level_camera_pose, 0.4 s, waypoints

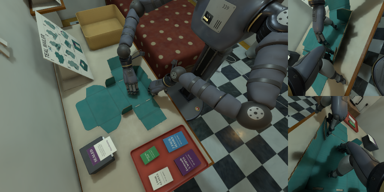R -47 698 451, -2 100 -2, 36 -1 -93, 87, tips 11 -4 124, 20 98 125, 2 99 124, -12 99 122, -28 98 106. L 99 682 402, 14 99 -2, 98 -14 -14, 68, tips 15 12 123, 15 -97 126, 6 -43 74, -10 -40 66, -22 -39 60. Camera 1513, 3 88 48, 100 -3 0
R488674363498600498536499407087t500500500i500500500m500500500r500500500l500500500 L525670350514599498598486486068t500500500i500500500m500500500r500500500l500500500

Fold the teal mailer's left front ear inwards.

R489680365500600500537500407086t504501500i501499500m502498501l500502499 L521667347513599499599487493066i502503501l500500501
